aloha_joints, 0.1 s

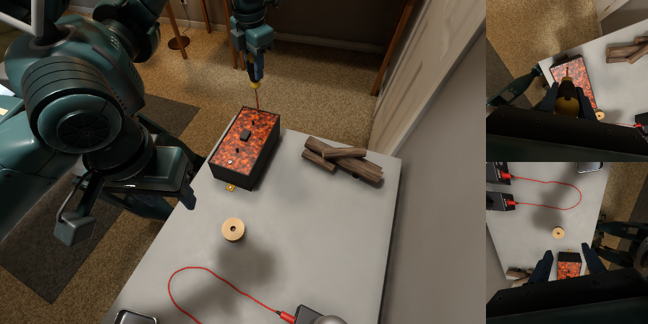R joints 119 59 -88 101 -66 111 132, 403 -288 300, -1 6 -100, -100 -10 1, 55. L joints 126 28 -110 93 -58 88 103, 452 112 250, 0 1 -100, 70 -71 -1, 32. Torso joints 303. Base. Camera 587 -409 628, -22 52 -82, 97 23 -11
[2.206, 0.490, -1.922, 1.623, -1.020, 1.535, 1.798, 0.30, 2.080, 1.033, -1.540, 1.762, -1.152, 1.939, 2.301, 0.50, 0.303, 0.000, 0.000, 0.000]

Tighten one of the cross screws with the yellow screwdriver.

[2.152, 0.509, -1.853, 1.629, -1.065, 1.573, 1.296, 0.00, 2.079, 1.034, -1.541, 1.765, -1.153, 1.937, 2.301, 0.50, 0.304, 0.000, 0.000, 0.000]
